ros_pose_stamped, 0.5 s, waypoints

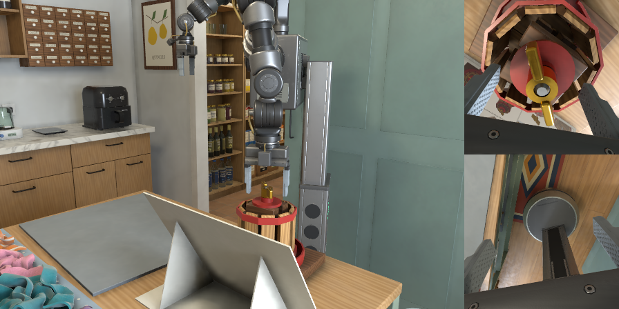R 448 -10 521, 0 0 -100, 0 -100 0, 110. L -32 631 227, 0 0 -100, -100 0 0, 90. Base. Camera -219 1647 563, 26 -94 -22, -96 -27 0
right_pose: {position: {x: 0.4477, y: -0.0099, z: 0.5213}, orientation: {x: -1.000, y: 0.000, z: -0.002, w: 0.000}}
right_gripper: {position: 0.1100}
left_pose: {position: {x: -0.0319, y: 0.6306, z: 0.2268}, orientation: {x: 0.706, y: -0.709, z: -0.002, w: 0.001}}
left_gripper: {position: 0.0897}
base: {forward: 0.0000, left: 0.0000, turn_left: 0.000}

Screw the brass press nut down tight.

right_pose: {position: {x: 0.4478, y: -0.0097, z: 0.5213}, orientation: {x: -1.000, y: -0.001, z: -0.002, w: 0.000}}
left_pose: {position: {x: -0.0321, y: 0.6305, z: 0.2269}, orientation: {x: 0.705, y: -0.709, z: -0.001, w: 0.000}}
left_gripper: {position: 0.0244}
